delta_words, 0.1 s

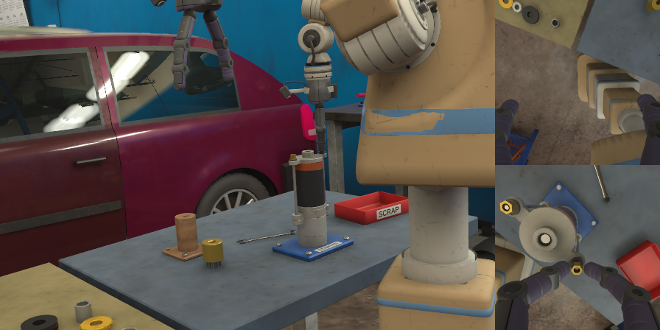R 151 236 1373, 0 100 0, 13 0 99, 14, tips 0 -16 146, 0 15 147. L -67 44 930, 0 100 0, 43 0 90, 126, tips 0 75 146, 0 -74 147. Base. Camera 470, -1 19 98, 100 7 0

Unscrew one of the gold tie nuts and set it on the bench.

R up 1 cw 27 open 2t500500500i500502500 L right 0 tipaway 0 B500500500
